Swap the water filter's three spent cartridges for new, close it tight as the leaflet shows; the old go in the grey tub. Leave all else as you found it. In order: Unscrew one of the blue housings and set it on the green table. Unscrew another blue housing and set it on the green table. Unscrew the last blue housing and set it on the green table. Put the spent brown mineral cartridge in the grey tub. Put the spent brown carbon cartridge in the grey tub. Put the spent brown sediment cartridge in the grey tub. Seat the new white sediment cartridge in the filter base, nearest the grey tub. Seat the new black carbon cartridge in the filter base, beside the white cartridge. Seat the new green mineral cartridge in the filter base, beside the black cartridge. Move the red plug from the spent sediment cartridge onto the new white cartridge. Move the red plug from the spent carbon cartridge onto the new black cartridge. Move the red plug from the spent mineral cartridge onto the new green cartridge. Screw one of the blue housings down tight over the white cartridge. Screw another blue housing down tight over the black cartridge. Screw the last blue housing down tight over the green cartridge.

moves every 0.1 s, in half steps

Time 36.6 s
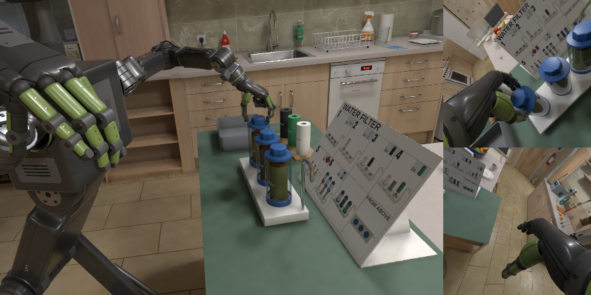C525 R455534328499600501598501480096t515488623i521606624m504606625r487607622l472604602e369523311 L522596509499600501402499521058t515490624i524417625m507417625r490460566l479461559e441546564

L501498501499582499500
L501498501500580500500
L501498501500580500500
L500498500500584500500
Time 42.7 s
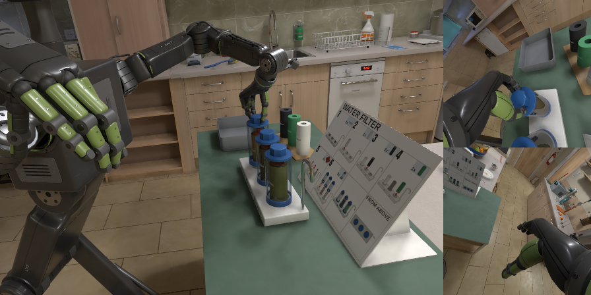C525 R455534327499600501598501480096t515488623i521606624m504606625r487607622l472604602e369523311 L522594509500600500555500417039t514481624i524428625m506427625r490457556l478458551e479529534

hold
hold
L499486501
L497470500499502499500e494478497
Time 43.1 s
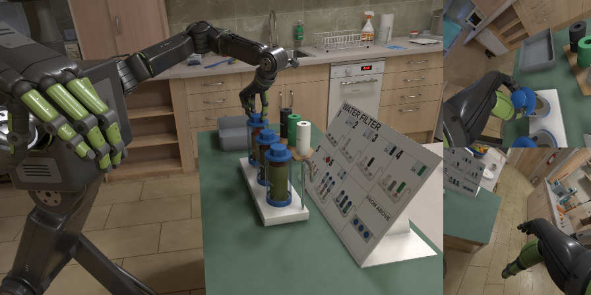C525 R455534327499600501598501481096t515488623i521606624m504606625r487607622l472604602e369523311 L522593510500600500555500417039t514481624i524428625m506427625r490457556l478458551e479529534

L497450500499510499500e489464497
L497434500500522500500e483460500
L496412501500534500500e476450502
L497394503501542499500e465432499
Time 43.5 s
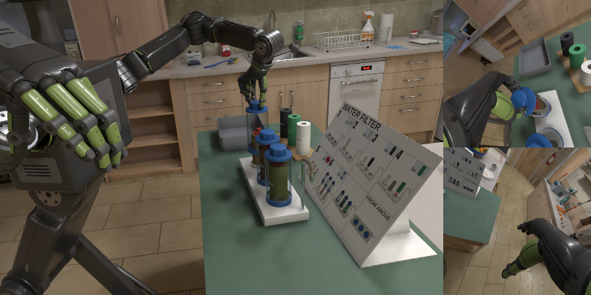C525 R455534327499600501598501481096t515488623i521606624m504606625r487607622l472604602e369523311 L522579509500600499542499409039t514481624i524428625m506427625r490457556l478458551e475520534

L499384501501546499500e459426496
L501388507500550500500e455438500
L514412540500552500500e455468523
L530444575501554499500e456502544
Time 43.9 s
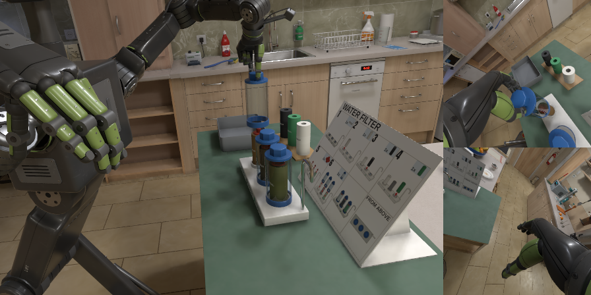C525 R455534327499600501598501481096t515488623i521606624m504606625r487607622l472604602e369523311 L523556513500600499506499400039t514481624i524428625m506427625r490457556l478458551e465507536

L541474597501554499500e462530558
L546494607501552499500e466544560
L547508609501552499500e468556558
L544526597501554499500e472574557
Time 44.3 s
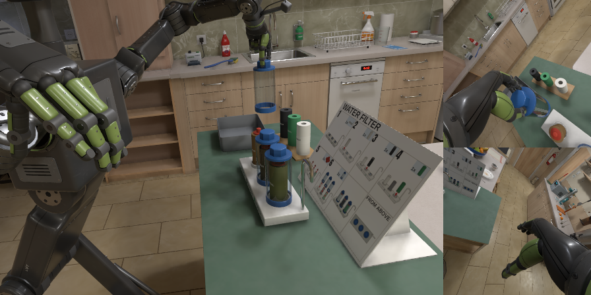C525 R455534328499600501598501480096t515488623i521606624m504606625r487607622l472604602e369524311 L533554535499600499466499406039t514481624i524428625m506427625r490457556l478458551e458516548

L529562565501554499500e473590555
L513594532500552497500e471594550
L504612513500552497500
L500614503500550497500
